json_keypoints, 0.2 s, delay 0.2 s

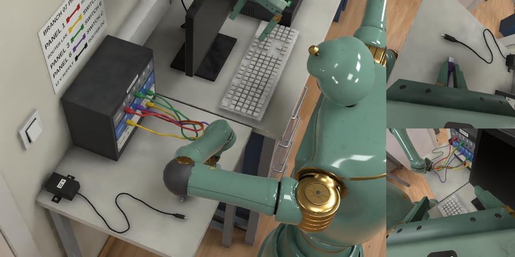R 418 -277 307, 30 67 -67, 91 -41 0, 110. L 426 160 21, 26 58 -77, 92 8 38, 14. Base. Camera 72 947 1526, 23 -54 -81, -92 -40 1
{"right": {"points": [381.5, -357.3, 388.0, 358.8, -249.6, 307.3, 477.2, -303.5, 306.9]}, "left": {"points": [394.6, 90.6, 113.6, 441.6, 161.7, 27.6, 410.7, 159.0, 15.0]}, "base": [0.0, 0.0, 0.000]}

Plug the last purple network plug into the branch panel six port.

{"right": {"points": [381.8, -357.3, 388.0, 359.1, -249.7, 307.3, 477.4, -303.5, 306.8]}, "left": {"points": [383.3, 88.7, 140.3, 424.7, 158.5, 51.3, 405.9, 157.1, 43.7]}, "base": [-0.1, 0.1, 0.000]}
